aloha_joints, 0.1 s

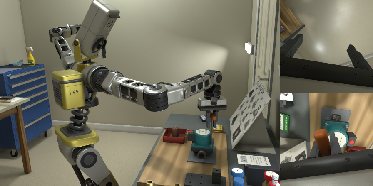R joints 49 84 -42 90 -94 97 123, 380 -516 174, 0 0 -100, -88 48 0, 17. L joints 13 130 -1 95 131 -98 4, 311 448 404, 0 0 -100, 0 100 0, 110. Torso joints 413. Base. Camera -445 -1285 615, 51 82 -25, 85 -53 -4
[0.221, 2.272, -0.019, 1.665, 2.282, -1.716, 0.063, 1.00, 0.856, 1.463, -0.732, 1.570, -1.641, 1.701, 2.139, 0.16, 0.413, 0.000, 0.000, 0.000]

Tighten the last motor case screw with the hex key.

[0.221, 2.272, -0.019, 1.665, 2.282, -1.716, 0.063, 1.00, 0.845, 1.464, -0.735, 1.571, -1.642, 1.688, 1.869, 0.00, 0.413, 0.000, 0.000, 0.001]
